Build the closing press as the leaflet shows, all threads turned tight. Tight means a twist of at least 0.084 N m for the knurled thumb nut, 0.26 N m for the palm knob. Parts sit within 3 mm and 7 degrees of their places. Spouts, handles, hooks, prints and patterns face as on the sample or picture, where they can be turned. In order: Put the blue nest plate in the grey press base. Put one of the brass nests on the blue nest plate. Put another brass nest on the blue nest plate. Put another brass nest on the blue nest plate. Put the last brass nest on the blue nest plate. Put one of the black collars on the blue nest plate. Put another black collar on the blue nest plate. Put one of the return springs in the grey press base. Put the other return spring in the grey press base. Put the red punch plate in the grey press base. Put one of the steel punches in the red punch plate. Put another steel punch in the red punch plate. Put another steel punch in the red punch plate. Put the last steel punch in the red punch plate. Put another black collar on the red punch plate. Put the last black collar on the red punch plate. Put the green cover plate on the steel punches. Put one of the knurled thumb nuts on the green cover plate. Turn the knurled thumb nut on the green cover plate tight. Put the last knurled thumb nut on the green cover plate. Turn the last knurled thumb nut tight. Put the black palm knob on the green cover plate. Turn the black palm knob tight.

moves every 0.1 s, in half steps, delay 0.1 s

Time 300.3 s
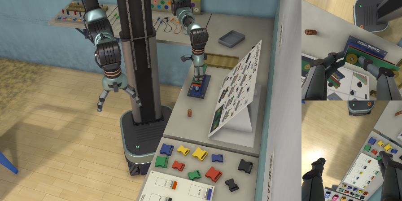C543 R453694458500600500598500519126t500425646i512574647m488574647e434658532 L539744556500600500488500599032t500525645i512475646m488476646e523685634

L499498502500392500500
L499498502500392500500
L499498502500392500500
L499498502500390500500
L500498500498390499500
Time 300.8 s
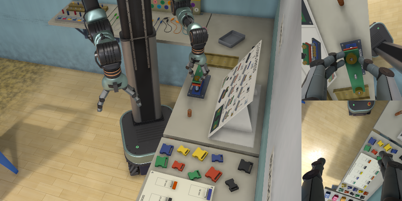C543 R453694458500600500598500519126t500425646i512574647m488574647e434658532 L538744556500600500412500547032t500525645i512475646m488476646e523685634

L500500500498392499500
L499500502500390500500
L499498502500390500500
L500498500500392500500
L500498500500390500500
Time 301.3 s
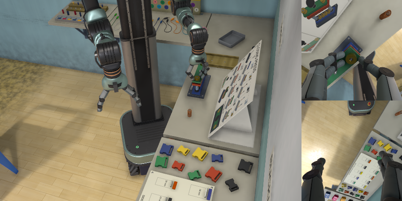C543 R453694458500600500598500519126t500425646i512574647m488574647e434658532 L538744556500600500412500452032t500525645i512475646m488476646e523685634

L501498503500392500500
L501498503500390500500
L501498503500400500500
L499498502500434500500
hold
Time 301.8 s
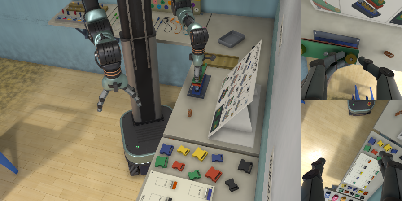C543 R453694458500600500598500519126t500425646i512574647m488574647e434658532 L539744556500600500488500401032t500525645i512475646m488476646e524685634

L499500502500496500500
hold
hold
L499500502498504499500t500496500i500503500m500503500
L499502502500506500500t500495500i500504500m500504500
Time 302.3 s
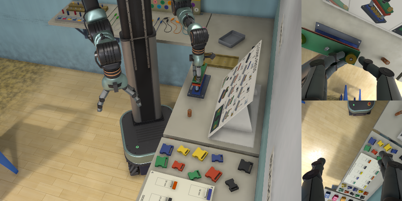C543 R453694458500600500598500519126t500425646i512574647m488574647e434658532 L539744556500600500500500400032t500525645i512475646m488476646e524685634

L499502502500506500500m500504500
L499500502500514500500t500495500i500504500m500504500
L499500502500548500500t500495500i500504500m500504500
L497498501500586500500m500504500
L497498501500606500500t500501500i500504500m500499500
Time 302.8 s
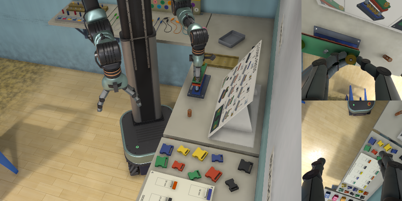C543 R453694458500600500598500519126t500425646i512574647m488574647e434658532 L539745556500600500483500401021t500519645i512480646m488480646e523685634

L498500503500608500500i500504501
L498500503500608500500t500492497i500504499m500506498
L499498502500608500500t500483493i500509496m500512496
L499498502500610500500t500476490i500514494m500517494
L501498503500608500500t500478490i500514494
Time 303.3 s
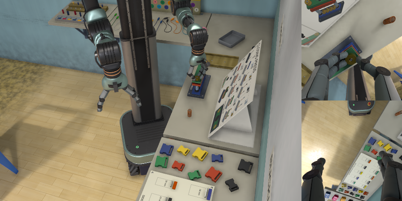C543 R453694458500600500598500519126t500425646i512574647m488574647e434658532 L538745556500600500410500457018t500517645i512483646m488482646e523685634

L501498503497608501500
L502498501497610501500t500480491
L502498501500612500500
L502498501500610500500
L503498499500608500500
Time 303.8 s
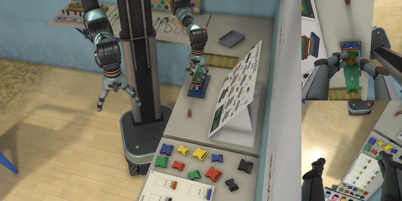C543 R453694458500600500598500519126t500425646i512574647m488574647e434658532 L538745556500600500414500551016t500516645i512484646m488482646e523684634

L503498499498608499500
L503498499498608499500
L503498499498610499500
L501498498500608500500
L502498497500610500500
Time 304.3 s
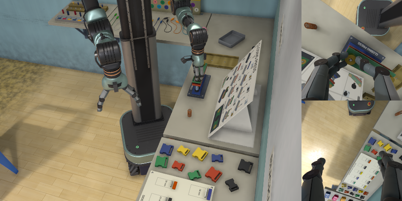C543 R453694458500600500598500519126t500425646i512574647m488574647e434658532 L538745557500600500493500600016t500516645i512484646m488482646e523684635

L502498497499608502500
L499498497499608502500
L499498497498608499500
L499498497498610499500
L499498497500610500500
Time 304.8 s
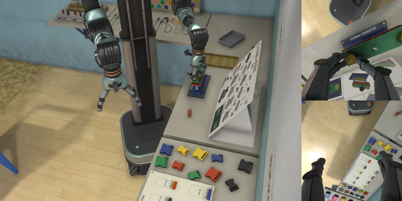C543 R454694458500600500598500519126t500425646i512574647m488574647e434658532 L539745557500600500579500561016t500516645i512484646m488482646e524684635

L497498496500608500500
L497498496499610502500
L497498498499608502500
L497498498500608500500
L497498498500608500500
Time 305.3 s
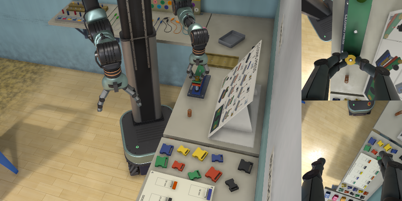C543 R454694458500600500598500519126t500425646i512574647m488574647e434658532 L539745556500600500595500468016t500516645i512484646m488482646e524685634

L496498500500610500500
L496498500499602502500
L497498501500566500500
hold
Lt500482493i500511496m500513496
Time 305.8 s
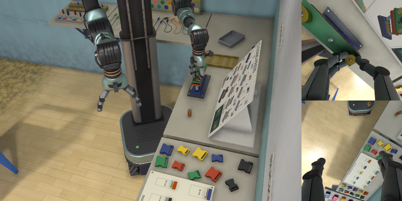C543 R454694458500600500598500519126t500425646i512574647m488574647e434658532 L539745556500600500538500408016t500516645i512484646m488482646e524685634

Lt500486494i500508497m500510497
Lt500489496i500506498m500508498
L496498503499498502500t500496499i500503499m500503499
L496496503499494502500t500501500i500500499m500500499
L498494503500492500500t500502500i500498500m500498500
L499494502500486500500t500503500i500497500m500497500
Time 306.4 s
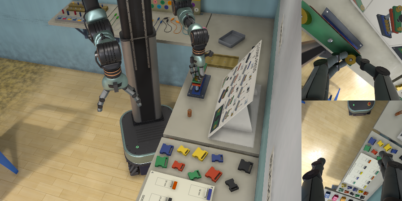C543 R454694458500600500598500519126t500425646i512574647m488574647e434658532 L539745556500600500539500408019t500518646i512482646m488481646e524685634

L497494501500452500500t500503499i500496500m500496500
L499496502500414500500t500506499i500494500m500495500
L499498502500394500500t500505500i500494500m500497500
L501500503501392498500i500496500
L500498504501392498500i500499500
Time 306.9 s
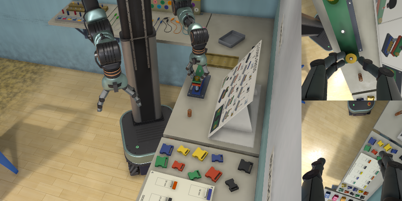C543 R453694458500600500598500519126t500425646i512574647m488574647e434658532 L539744556500600500585500447031t500524645i512476646m488476646e524685634

L498498503500388500500
L498498503500388500500
L499500502500392500500
L499498502500390500500
L499498502500392500500
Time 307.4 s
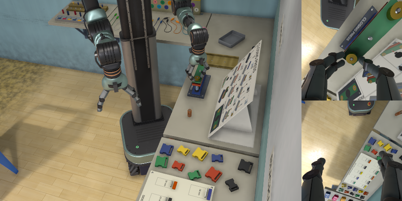C543 R453694458500600500598500519126t500425646i512574647m488574647e434658532 L539744556500600500591500541032t500525645i512475646m488476646e524685634

L499498502500392500500
L498500503500390500500
L498498503500392500500
L499498502500398500500
L499498502500434500500
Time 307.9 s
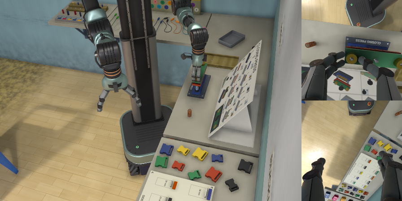C543 R453694458500600500598500519126t500425646i512574647m488574647e434658532 L539744556500600500518500598032t500525645i512475646m488476646e524684634

hold
hold
hold
L499502502498504499500t500495500i500504500m500504500
L499504502498506499500
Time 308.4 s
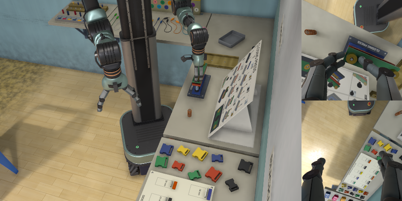C543 R453694458500600500598500519126t500425646i512574647m488574647e434658532 L539744556500600500498500600032t500525645i512476646m488476646e524684634

L499502502500506500500t500495500i500504501m500504500
L500500500500512500500t500498500i500504501m500504500
L500498500500542500500t500501500i500504500m500504500
L500498500500576500500i500505500m500504500
L500498500500592500500i500505500m500504501
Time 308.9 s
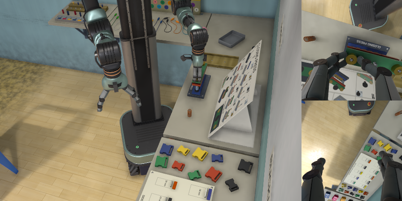C543 R453694458500600500598500519126t500425646i512574647m488574647e434658532 L539745556500600500520500598023t500522646i512481647m488482646e523684635

L499500502500594500500i500505500m500504500
L501500503500596500500i500505500m500505500
L501500503500594500500t500495499i500504499m500503499
L501500503500596500500t500487495i500509496m500508496
L501500503500594500500t500479492i500515493m500514494
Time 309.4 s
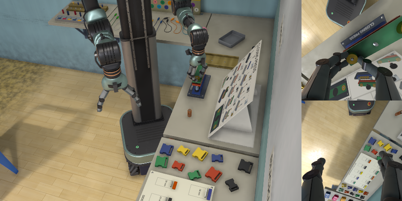C543 R453694458500600500598500519126t500425646i512574647m488574647e434658532 L539745556500600500587500550019t500522646i512484647m488485647e524685634

L501498503498594499500t500479491i500516492m500515493
L502498501498594499500i500517493m500515494
L502498501500586500500m500516494
L502498501500576500500
L502498501500560500500
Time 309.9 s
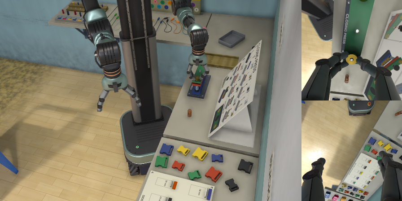C543 R453694458500600500598500519126t500425646i512574647m488574647e434658532 L539745556500600500596500472016t500519645i512485646m488486646e524685634

L502498501498544499500
L502498501498524499500
hold
hold
L502498501501536498500
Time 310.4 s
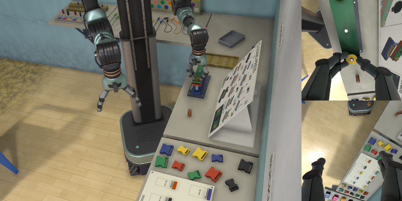C543 R453694458500600500598500519126t500425646i512574647m488574647e434658532 L539745556499600500585500447016t500519645i512485646m488486646e524685634

L502498501501572498500
L502498501500588500500
L502498501498584499500
L502498501498556499500
Lt500481492i500521491m500513494
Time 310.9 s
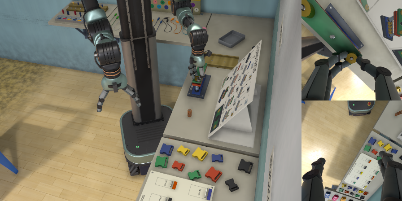C543 R453694458500600500598500519126t500425646i512574647m488574647e434658532 L538745556500600500541500409015t500518645i512483647m488489646e523685634

L508498502500506500500
Li500522491m500510495
hold
Lt500485495i500517494m500508497
Lt500495498i500506498m500503499
L508496502t500501500i500499500m500499500
L508494502499500497500t500502500i500498500m500498500
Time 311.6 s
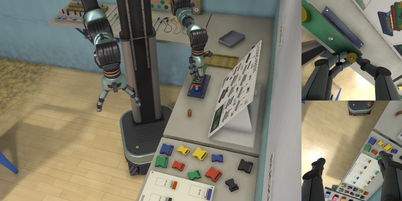C543 R453694458500600500598500519126t500425646i512574647m488574647e434658532 L538745556499600500537501407015t500519645i512483647m488489646e523685634

L508492502499494497500t500503500i500497500m500497500
L507492504498474499500t500504500i500497500m500497499
L507492504500452500500t500513500i500488499m500483499
L506492506500428500500t500520500i500481499m500472498
L503494504500412500500t500516500i500483499m500469498
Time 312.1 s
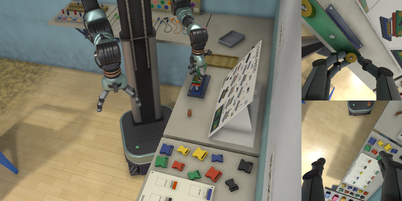C543 R453694458500600500598500519126t500425646i512574647m488574647e434658532 L538744556500600500552500415028t500524645i512477647m488482646e523685634

L500496504500404500500i500490499m500484500
L497496501500404500500i500496500m500497501
L497496501500406500500i500499500
L499494502500402500500
L501494503500402500500
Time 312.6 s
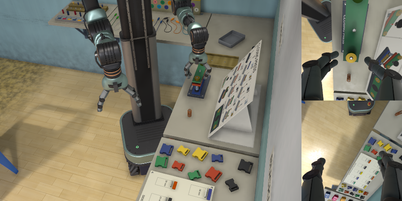C543 R453694458500600500598500519126t500425646i512574647m488574647e434658532 L539743556500600500598500480063t500540645i512461647m488459646e524684634

L500496504500408500500m500501500
L499498502500444500500
L499498502500478500500
hold
L499498502
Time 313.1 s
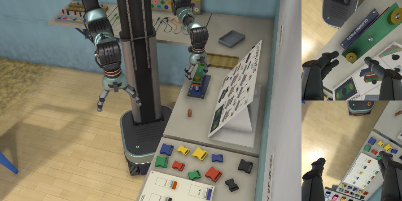C543 R453694458500600500598500519126t500425646i512574647m488574647e434658532 L539743556500600500592500540062t500540645i512461647m488460647e524685634

L499496502500500500500
L501486503500496500500
L505476507500490500500
L523470520500478500500
L542470532500468500500
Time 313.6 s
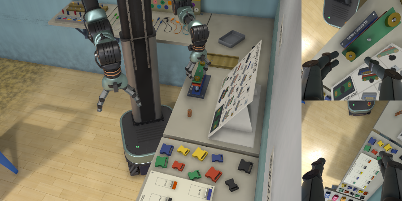C543 R453694458500600500598500519126t500425646i512574647m488574647e434658532 L540739557500600500589500545062t500540645i512461647m488460647e524684635

L556478540500464500500
L562486546500464500500
L562492546499464502500
L560498545499464502500
L560500545500462500500
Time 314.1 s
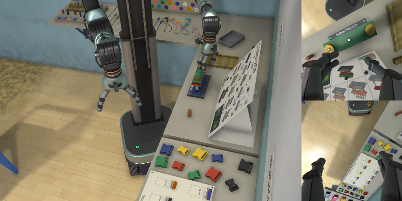C543 R454694458500600500598500519126t500425646i512574647m488574647e434658532 L555735567500600500571500571062t500540645i512461647m488460647e553676646

L560502545500460500500
L558504544500462500500
L558506544500464500500
L553508541500466500500
L545510534500470500500
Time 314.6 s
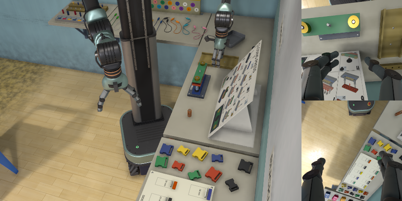C543 R454694458500600500598500519126t500425646i512574647m488574647e434658532 L570737578500600500543500590062t500540645i512461647m488460647e584651651

L529510523500478500500
L516508513500488500500
L503504506
L500500504501498498500
hold
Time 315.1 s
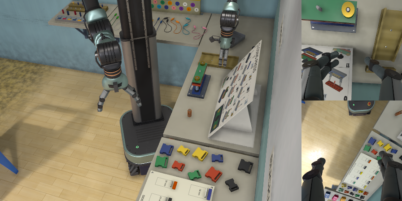C543 R454694458500600500598500519126t500425646i512574647m488574647e434658532 L576740582499600500531500595062t500540645i512461647m488460647e593639648

hold
B499500501
B495499511
B487497528
B480495542
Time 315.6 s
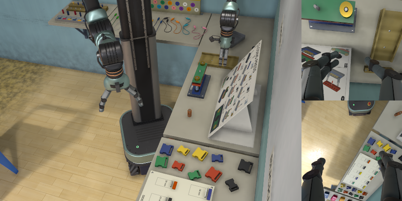C543 R456694458500600500598500521126t500425646i512574647m488574647e434658532 L576740585500600501528499596062t500540645i512461647m488460647e591640650

B478494545
B483496534
hold
L500498491500500500500
hold
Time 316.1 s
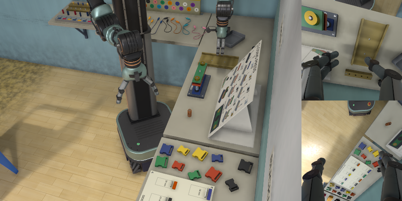C543 R470693468500600499595501532126t500425646i512574647m488574647e441658537 L575739607500600499517501598062t500540645i512461647m488460647e583640673

hold
hold
L494496510
hold
hold
